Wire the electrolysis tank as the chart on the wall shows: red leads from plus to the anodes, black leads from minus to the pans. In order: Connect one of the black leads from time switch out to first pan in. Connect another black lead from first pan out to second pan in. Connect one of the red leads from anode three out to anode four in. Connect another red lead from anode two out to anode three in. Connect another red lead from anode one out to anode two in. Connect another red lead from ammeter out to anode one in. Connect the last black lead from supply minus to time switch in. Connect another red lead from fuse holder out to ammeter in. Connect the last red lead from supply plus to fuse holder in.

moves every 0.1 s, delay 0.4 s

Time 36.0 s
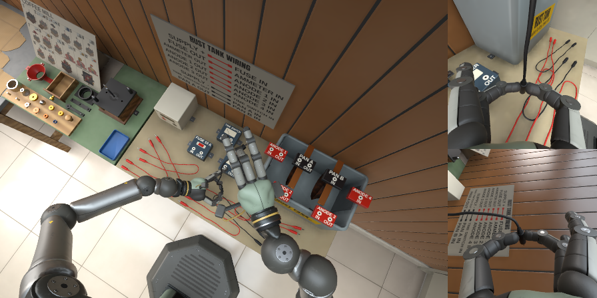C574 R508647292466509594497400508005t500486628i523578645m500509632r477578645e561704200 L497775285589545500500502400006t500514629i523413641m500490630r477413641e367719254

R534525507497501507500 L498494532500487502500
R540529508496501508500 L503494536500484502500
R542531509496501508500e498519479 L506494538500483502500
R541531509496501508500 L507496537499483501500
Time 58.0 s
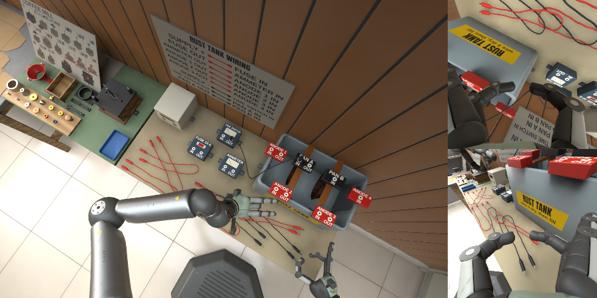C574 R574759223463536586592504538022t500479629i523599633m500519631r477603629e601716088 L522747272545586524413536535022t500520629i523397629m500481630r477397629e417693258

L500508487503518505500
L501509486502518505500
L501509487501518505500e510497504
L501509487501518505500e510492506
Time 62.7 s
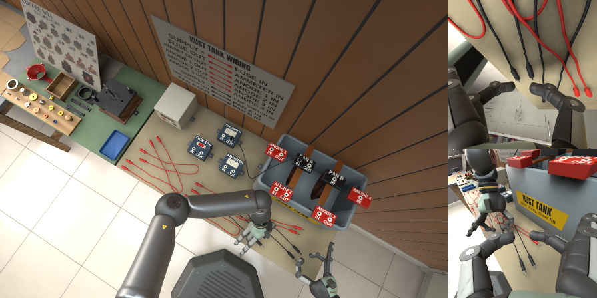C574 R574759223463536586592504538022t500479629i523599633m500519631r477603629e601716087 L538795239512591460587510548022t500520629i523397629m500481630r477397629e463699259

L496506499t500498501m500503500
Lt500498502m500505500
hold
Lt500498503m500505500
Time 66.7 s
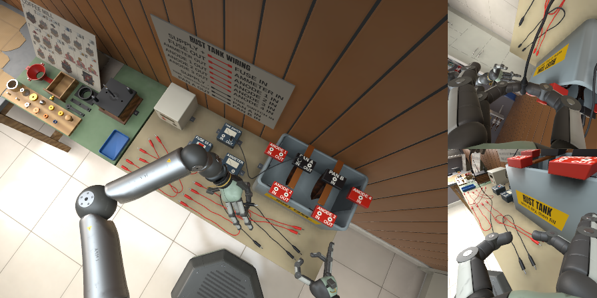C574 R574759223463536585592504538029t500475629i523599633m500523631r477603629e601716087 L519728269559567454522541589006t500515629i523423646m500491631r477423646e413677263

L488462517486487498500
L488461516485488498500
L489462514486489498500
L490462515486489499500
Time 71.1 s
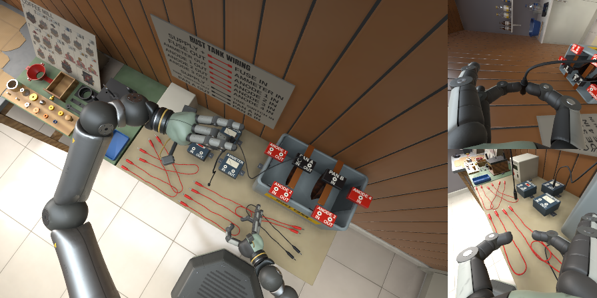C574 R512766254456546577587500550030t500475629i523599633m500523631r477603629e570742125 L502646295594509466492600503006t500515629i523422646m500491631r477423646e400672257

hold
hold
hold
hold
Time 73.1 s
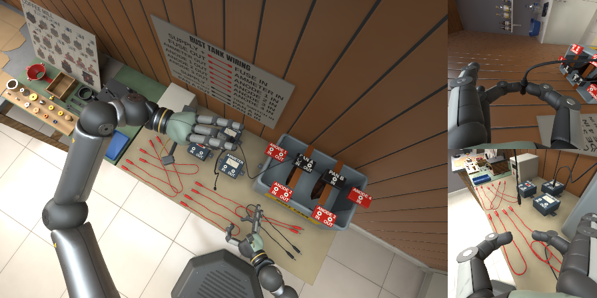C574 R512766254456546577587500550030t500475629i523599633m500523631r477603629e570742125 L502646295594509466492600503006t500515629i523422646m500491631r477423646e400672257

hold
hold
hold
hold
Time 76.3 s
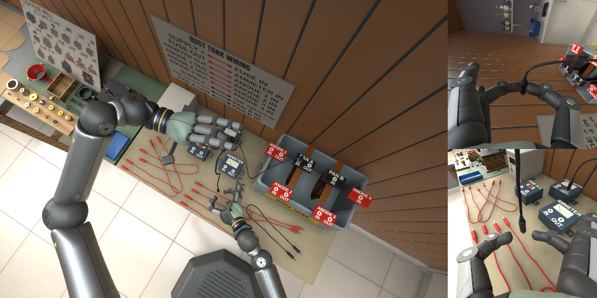C574 R495778281456548576586500550030t500475629i523599633m500523631r477603629e555740154 L502646295594509466492600503006t500515629i523422646m500491631r477423646e400672257

Rt500503500i500504497m500498500r500500499
R500498499t500503501m500496501
Rm500498502r500501499
Rt500503501m500496501
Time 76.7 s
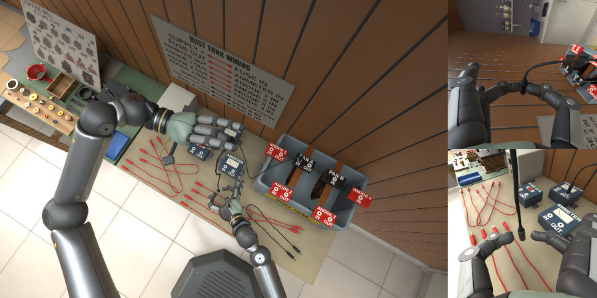C574 R494777285456549575586500550023t500479628i523600631m500519630r477602630e553738158 L502646295594509466492600503006t500515629i523422646m500491631r477423646e400672257

Rt500504500m500495500
Rt500505499m500495500
Rm500495500
Rt500504500m500495500
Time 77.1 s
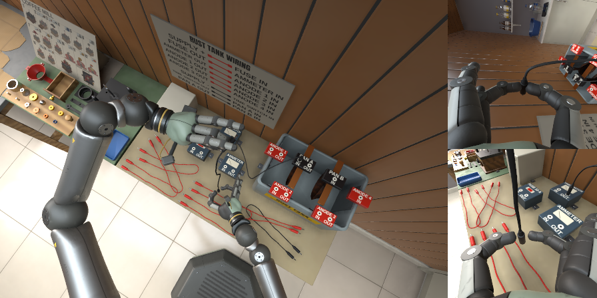C574 R494776285456549575586500550016t500481629i523601630m500515630r477600632e553738158 L502646294594509466492600503006t500515629i523422646m500491631r477423646e400672257

Rt500502498i500501499m500495497
Rt500506496i500498502m500488492r500499501
Rt500510492i500495504m500482486r500495504
Ri500493506m500483488r500493506 Lt500493496i500499499m500508496r500499499
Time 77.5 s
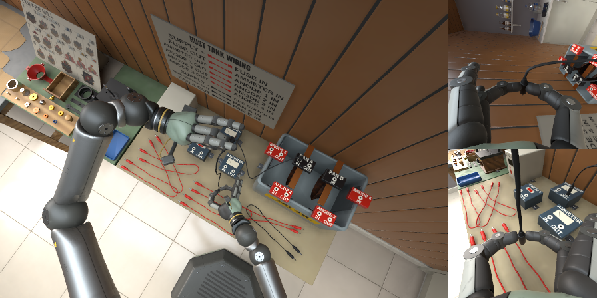C574 R494776285456549575586500550009t500485629i523601631m500511631r477601631e553738158 L502646295594509466492600503006t500515629i523422646m500491631r477423646e400672257

Rt500512494i500492506m500482489r500492506
Rt500511494i500494505r500494505
Ri500494504r500494504 Lt500494496i500501500
hold
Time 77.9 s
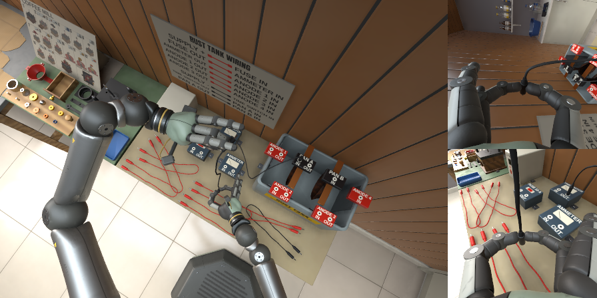C574 R494776285456549575586500550005t500486628i523597634m500509629r477597634e553738158 L502646295594509466492600503006t500515629i523422646m500491631r477423646e400672257

hold
hold
hold
R501499498
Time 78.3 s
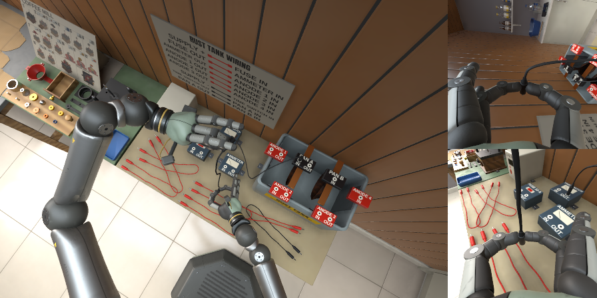C574 R494776285456549575586500550005t500487628i523588641m500510630r477587641e553738158 L502646295594509466492600503006t500514629i523423645m500491631r477422645e400672257

hold
hold
R501499499
hold
B500499500
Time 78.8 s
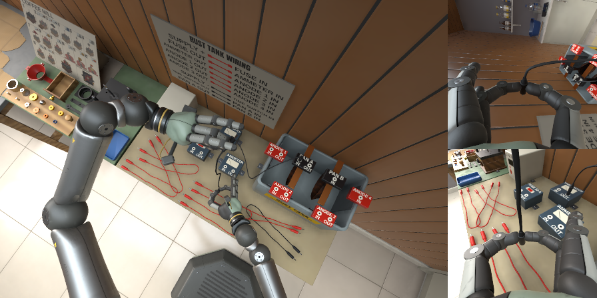C574 R494776285456549575586500550005t500487628i523584643m500510630r477584643e553739158 L502646295594509466492600503006t500514629i523423645m500491631r477422645e400672257

B499493505
B497481513
R501498497500500500500 B496467522
B495455529
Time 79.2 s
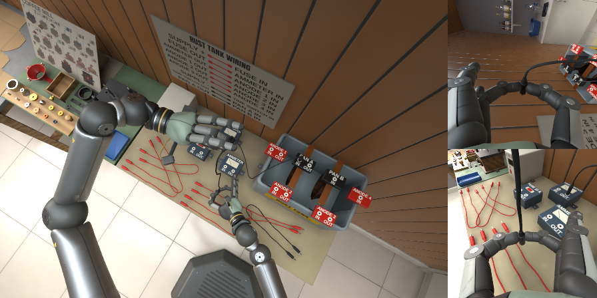C574 R494777285456549575586500550005t500487628i523584643m500510630r477584643e553738158 L502646295594509466492600503006t500514629i523423645m500491631r477422645e400672257

L505497494 B494445536
B494440540
B494439541
B494440541
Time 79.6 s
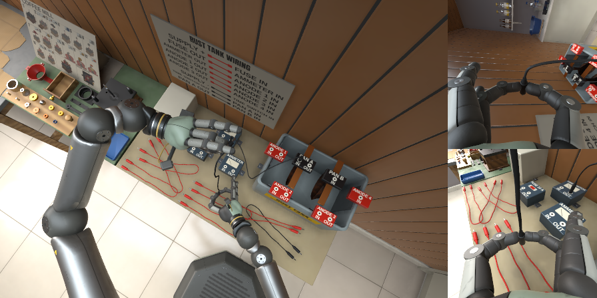C574 R494777280453550573584500554005t500487628i523584643m500510630r477584643e562739154 L502646290595508470492600503006t500514629i523423645m500491631r477422645e403672244

B494445537
B495454530
B496463525
B497477517
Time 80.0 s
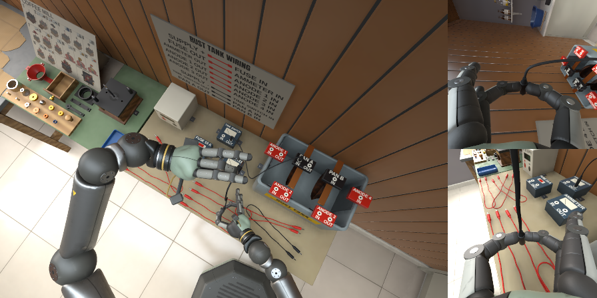C574 R500777264445550567577500564005t500487628i523584643m500510630r477584643e582738148 L507646275598509482491600502005t500514629i523423645m500491631r477422645e413672218

B499491507
hold
hold
hold
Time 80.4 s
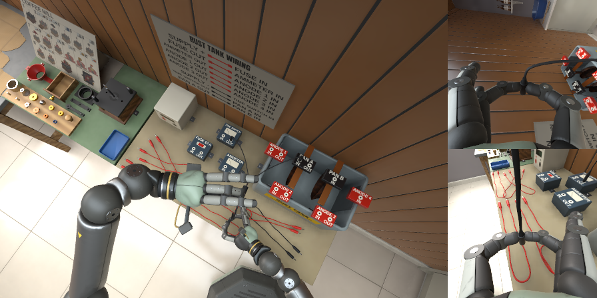C574 R505776254439549562571500570005t500487628i523584643m500510630r477584643e593738146 L511646265599509491491600501005t500514629i523423645m500491631r477422645e421672202

hold
hold
hold
hold
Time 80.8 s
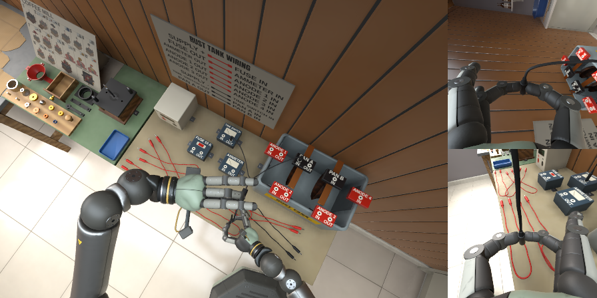C574 R504777254439550561571500571005t500487628i523584643m500510630r477584643e594738146 L509646266599508491492600501005t500514629i523423645m500491631r477422645e420672202

hold
hold
R502488495 L499502504498498501500i500499500m500509495
R505475492 L497507511495495502500
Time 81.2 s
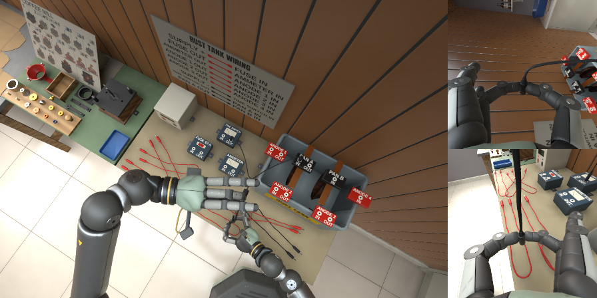C574 R505777253439550561571500571005t500487628i523584643m500510630r477584643e594738146 L510646265599509491491600501005t500514628i523423645m500491631r477422645e421672202

R508461490 L494512519491492503500
R511451490 L491515525489489504500
R515446493500501500500e510500501 L489516528488488504500
R519446496500502500500t500510495m500481488e508498505 L490517529488488504500
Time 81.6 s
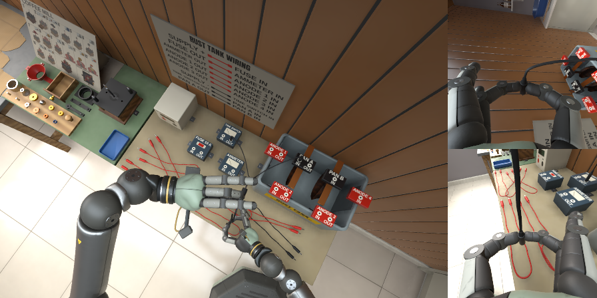C574 R505773253439550561571500571005t500487628i523584643m500510630r477584643e595739145 L509647267599509493490600498005t500514628i523422645m500491631r477422645e421672202

R523450501500504500500e505497507 L491517529488488503500
R526452506501505501500 L490517529488487503500
R528455510501506501500 L490517528488487502500
R531457514501506500500 L490516528489487502500t500493496m500511493
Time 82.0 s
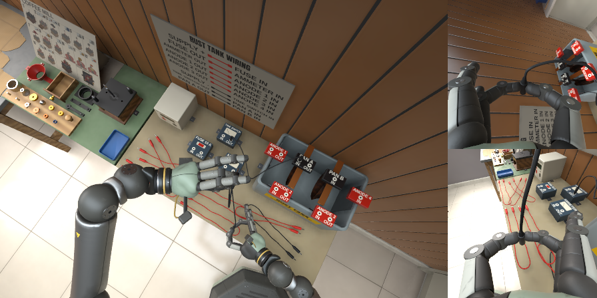C574 R510753250440550562572500570005t500487628i523584643m500510630r477584643e599740143 L505654279599514506487597480005t500514628i523422645m500491631r477422645e422671203

R535461519501506500500 L490517529489487501500t500494496i500501500m500510494r500501501
R537467523501506500500 L491516528489487501500t500493496m500511493
R539472527501507500500 L492513522491489500500t500494496m500510494
R540478530501507500500e507488523 L495507515494492500500t500493496m500511493
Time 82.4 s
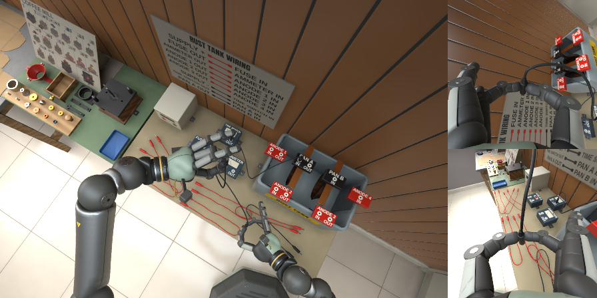C574 R521733253445549568577499564005t500486628i523584643m500509630r477584643e599738147 L500662293596520521490591460006t500514629i523422645m500491631r477422645e424672205

R540481532501506501500e511487523 L498503507t500494496m500510494
R541485534501506500500 L500500501t500494497
R541490535502507500500 L501499498500499500500
R540495535502507500500
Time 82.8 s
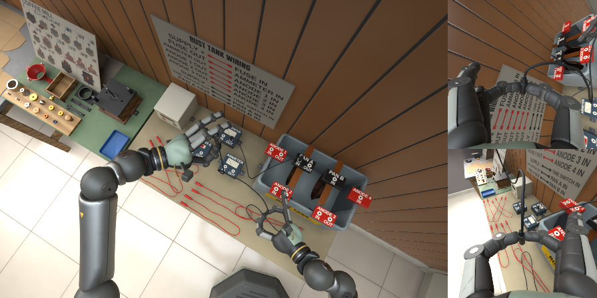C574 R537720265452548573583498556005t500486628i523584643m500509630r477584643e600734156 L496669304591524533497584446006t500514629i523423645m500491631r477423646e426672208

R539499536502507500500
R538501536502506501500e516486516
R538506538502506501500e516485516
R537510537502507500500e513486515
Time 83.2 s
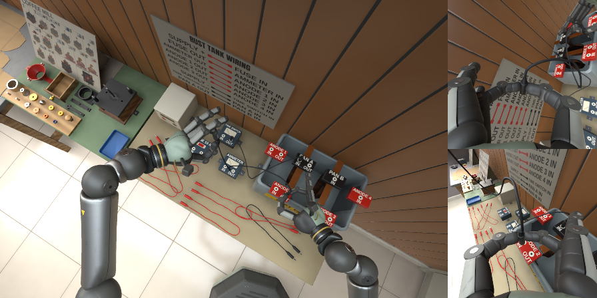C574 R555715280458546579588498548005t500486628i523584643m500509630r477584643e605729164 L495669306590525535499583445006t500514629i523423645m500491631r477423646e426673207

R529511528502506500500e508489511
R519511517501504500500
R509506507
R502502501501501500500
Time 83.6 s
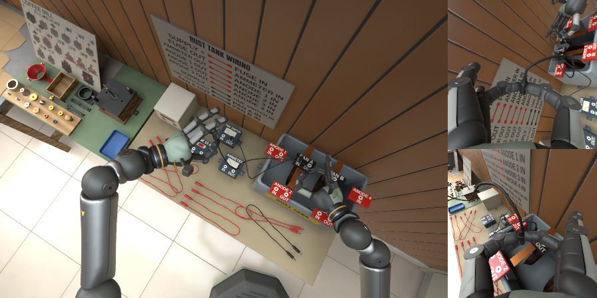C574 R571717297465544583592498540005t500486628i523584643m500509630r477584643e611723170 L495669306590525536499583445006t500514629i523423645m500491631r477423646e426673207

hold
hold
R501499498
hold
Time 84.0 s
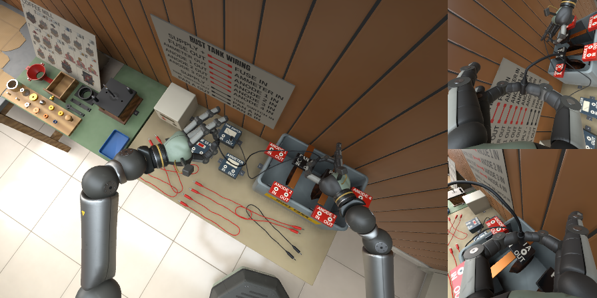C574 R578721304469543585593498536005t500486628i523584643m500509630r477584643e613721172 L495669306590525535499583445006t500514629i523423645m500491631r477423646e426673207

hold
R500499497 L502498497
hold
R501499498
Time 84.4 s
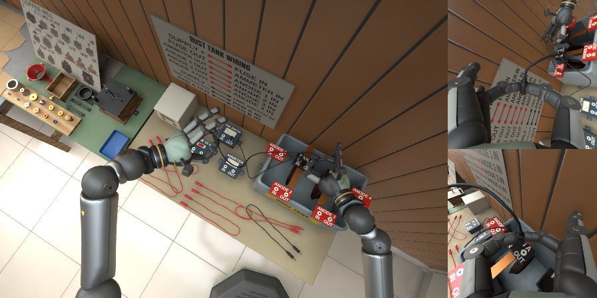C574 R577721304469542585594497535005t500486628i523584643m500509630r477584643e613721171 L495669306590525535499583445006t500514629i523423645m500491631r477423646e426673207

hold
hold
R501514499500500501500t500516490i500505497m500475480r500505497
R502527499500500502500t500517489m500474478
R502525499t500518488m500472477
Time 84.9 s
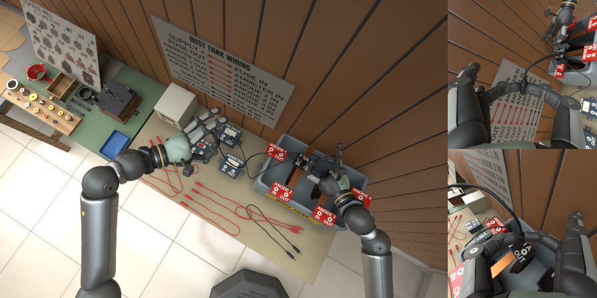C574 R577721304469542585594497535005t500486628i523584643m500509630r477584643e613722171 L495669306590525535499583445006t500514629i523423645m500491631r477423646e426673207

R502511499
R501505498t500518489
hold
hold
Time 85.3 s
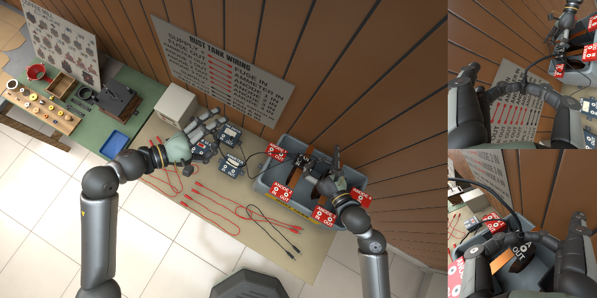C574 R578729304468542585594499535005t500487628i523588641m500509630r477588641e612723169 L495669306590525535499583445006t500514629i523423645m500491631r477423646e426673207

hold
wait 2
R501498499
hold
hold
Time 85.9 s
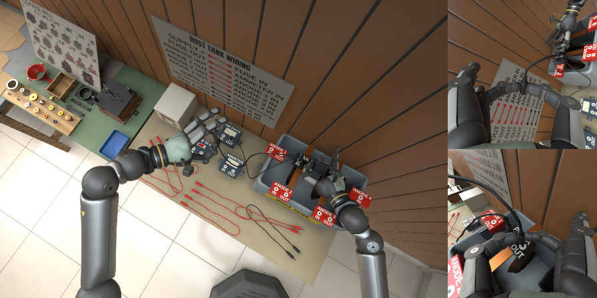C574 R578731304469542585594499535005t500487628i523589640m500509630r477589640e612724169 L495669306590525535499583445006t500514629i523423645m500491631r477423646e426673207

hold
R500501498501500499500
R499503498502500497500
R499505498
R500506498
R501504498
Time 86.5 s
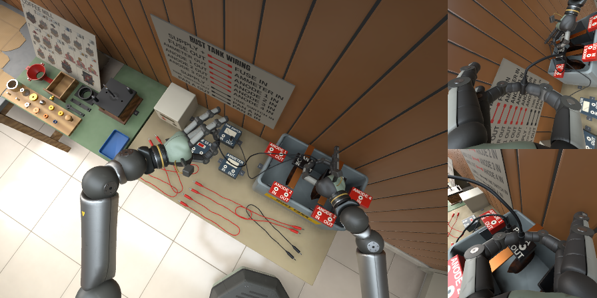C574 R578731304469542585594498535005t500487628i523589640m500509630r477589640e612724169 L495669306590525535499583445006t500514629i523423645m500491631r477423646e426673207

hold
hold
R501504498500500502500
R502507498501500503500
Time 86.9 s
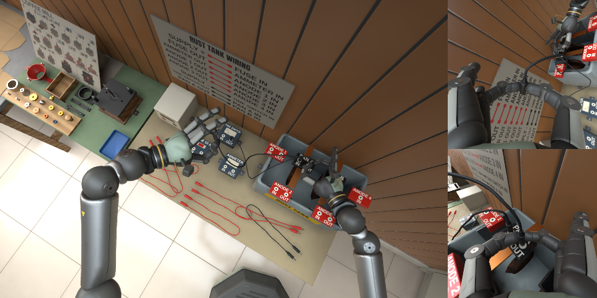C574 R577733304470541586594496535005t500487628i523589640m500509630r477589640e612725168 L495669306590525535499583445006t500514629i523423645m500491631r477423646e426673207

R502510498
R501512498 L501499498
R501513498
R501514498
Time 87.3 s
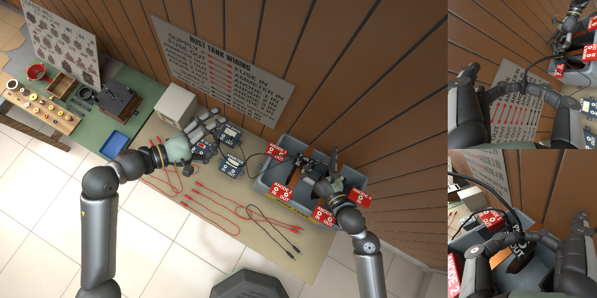C574 R578733304469540586594498535004t500487628i523589640m500509630r477589640e612725167 L495669306590525535499583445006t500514629i523423645m500491631r477423646e426673207

R501514498
hold
R502510497
hold
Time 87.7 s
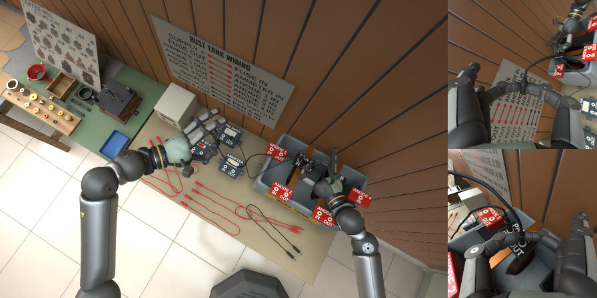C574 R578735304468539587594498535005t500487628i523589640m500509630r477589640e612725167 L495669305590525536499583445006t500514629i523423645m500491631r477423646e426673207

R502509497
R501504498
R500500499t500513492m500477483
R500499499t500505498m500491496
Rt500499500m500499500
Rm500500501
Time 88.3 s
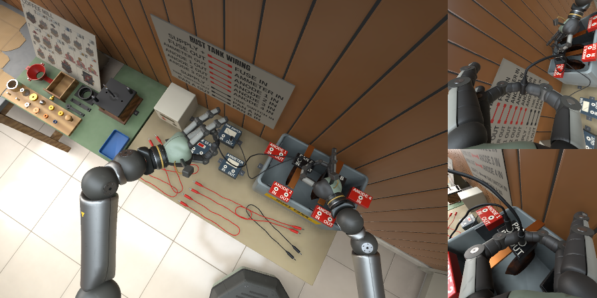C574 R578736304468539586594498535004t500487628i523589640m500509630r477589640e612725167 L495669305590525535499583445006t500514629i523423645m500491631r477423646e426673207

Rt500499499m500500499
Rm500500499
Rt500497499m500502499
Rt500493501i500504497m500508500r500504497
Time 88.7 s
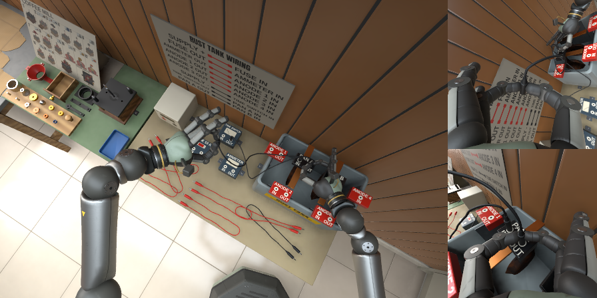C574 R578736304469540586594498535007t500486629i523589640m500511631r477589640e611725167 L496669306590525535499583445006t500514629i523423645m500491631r477423646e426673207

R501499498t500491501i500509493m500509499r500509493
Rt500495501m500507500
Rt500499500i500506495m500503500r500507495
Ri500504496m500500501
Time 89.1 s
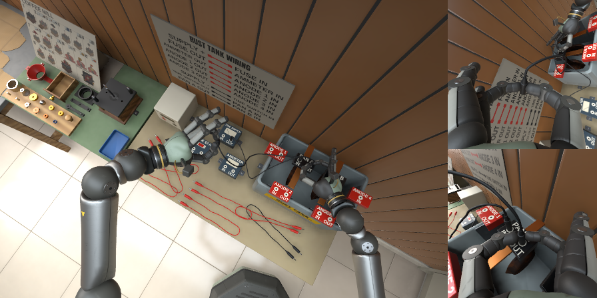C574 R578736304469540586594498535011t500484628i523589640m500512630r477589640e611725167 L495669306590525535499583445006t500514629i523423645m500491631r477423646e426673207

Ri500510492r500509493
hold
Rr500504496
Ri500504496r500503497
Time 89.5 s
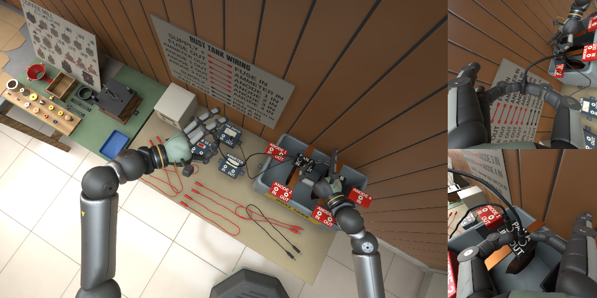C574 R578736304468540586594498535024t500478629i523593637m500520630r477595636e611725167 L495669306590525535499583445006t500514629i523423645m500491631r477423646e426673207

Ri500503497r500503497
R501498498 L503500498
R502497493i500503498e505500499 L510503497499498500500
R505496487 L520507495497496500500
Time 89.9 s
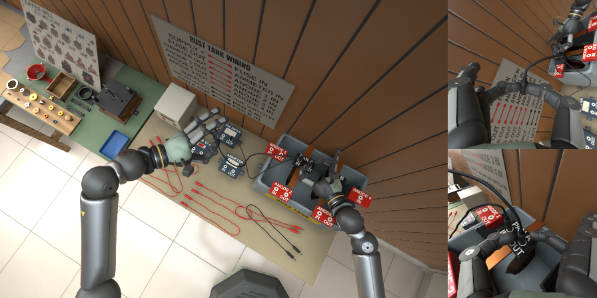C574 R578736304468540586594498535022t500479629i523601631m500519631r477600632e611725167 L495669306590525535499583445006t500514629i523423645m500491631r477423646e426673207

R507492482i500503497 L530511492494492500500
R509487478r500504496 L536513491491487499500
R514481475501499496500i500501499 L537514491489485498500
R520477475502498492500 L538515492489484497500i500499500m500511493r500499499
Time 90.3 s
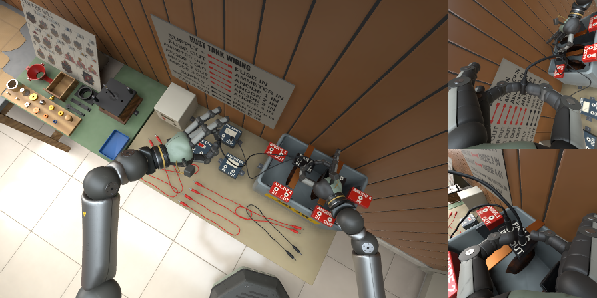C574 R578735303469540586594498535022t500479629i523601631m500519631r477600632e613727165 L498670306590525537500582443006t500514629i523423645m500491631r477423646e426676207

R525479477504497487500 L538515492490484496500
R527484479505497484500 L538515492491484496500t500493496m500513492
R528487480505497483500 L539515492491484496500t500494497i500501500m500511494
R529489480505497483500e530494488 L540515492491484495500
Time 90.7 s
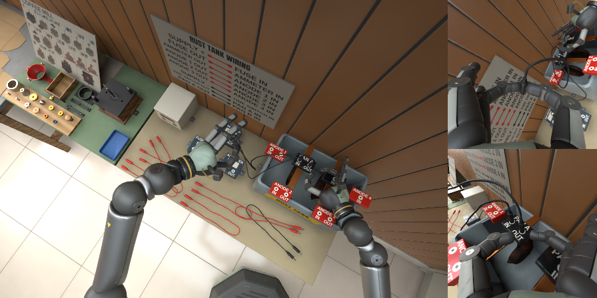C574 R583729293470540586593494535022t500479629i523603629m500519631r477600632e619729159 L513677303582530549513573433006t500514629i523423645m500491631r477423646e428686204

R530490480504496482500 L539515492492484495500t500492496m500512492
R531491481504496482500 L538515491492484495500t500493496m500511493r500501501
R531492482504497483500 L538515492493484494500t500494497m500509494e530518508
R531492481504497482500 L539516492493484494500t500494496m500510493
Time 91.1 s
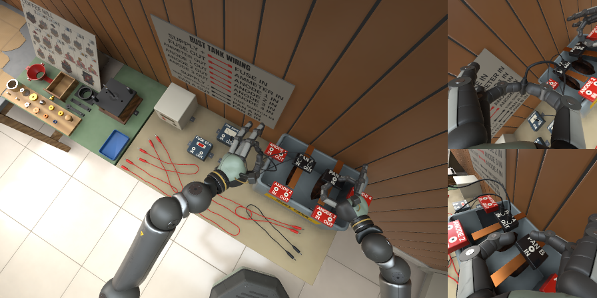C574 R595722285476540588587470538022t500479629i523603629m500519631r477600632e630729152 L529684301571533563535561429006t500515629i523423645m500491631r477422645e435695206

R531493482503496482500 L538515492494483494500t500492495i500499500m500512492
R531493483502496483500 L537515492495483493500t500494496m500510493
R532493483502497483500 L538516492495484493500
R531494482503497482500 L537516493495484493500t500492495m500512492r500499499e534506507
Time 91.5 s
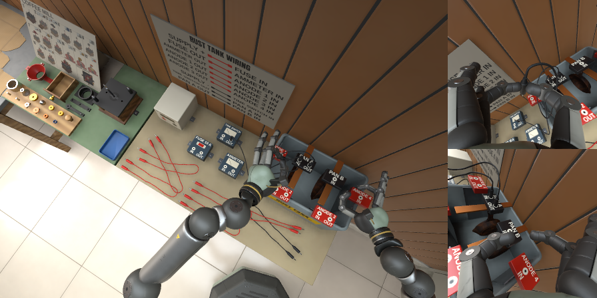C574 R609719277482541590574445540022t500479629i523603629m500519631r477600632e643725145 L546691299558535574556548433006t500515629i523423645m500491631r477423645e449703210

R530495482502497482500 L536516492496483492500t500491495m500514491e529493513
R531494482502497482500 L537517492497483491500t500492496i500501500m500512493
R532494483502497482500 L536517493498483491500t500491495m500514491
R531495483501497482500 L534517494498483492500t500490494m500516490
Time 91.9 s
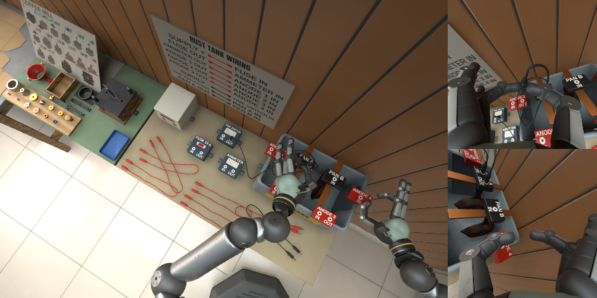C574 R623716270488541590554427541022t500479629i523603629m500519631r477600632e654721138 L562698296543537582576535445006t500515629i523422645m500491631r477423646e465710211

R531494484501496482500 L535517494499483491500t500489493i500499500m500518488
R530494484501497482500 L536518494499483491500t500488492m500519486
R524496487500498486500e515483485 L534518494500484491500
R516497490500498490500 L531519493501484491500
